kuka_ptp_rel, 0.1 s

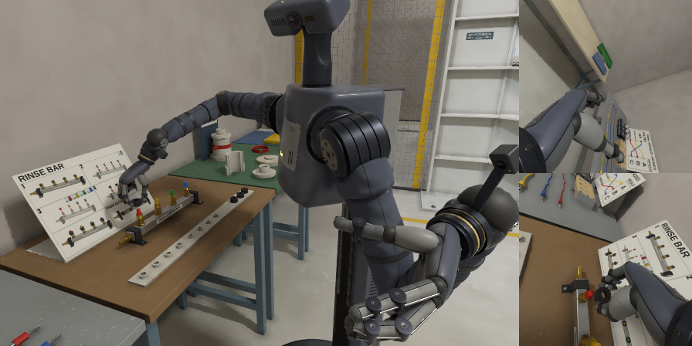R joints 92 70 -108 104 -108 39 -157, 551 -335 130, 0 0 -100, 95 32 0, 23, tips 15 26 124, 25 64 125, 6 65 125, -10 43 56, -22 42 51. L joints -16 9 104 143 88 -85 84, 221 495 362, 95 -30 5, -29 -90 33, 96, tips 15 12 123, 21 -106 124, 4 -106 125, -13 -107 122, -28 -104 102. Torso joints 735. Base. Camera 385 766 575, -22 -92 -33, -97 25 -3

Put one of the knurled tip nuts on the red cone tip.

R: PTP_REL {A1 -0.19, A2 -0.12, A3 0.06, A4 0.57, A5 -0.65, A6 0.10, A7 1.01}
R: GRIP(8.7)
R: SET_thumb({thumb_x 1.0, thumb_y 0.1, thumb_z 0.1})
R: SET_index({index_x -0.6, index_y -0.9, index_z -0.1})
L: PTP_REL {A1 -0.01, A2 -0.01, A3 0.06, A4 0.03, A5 0.06, A6 -0.01, A7 0.01}
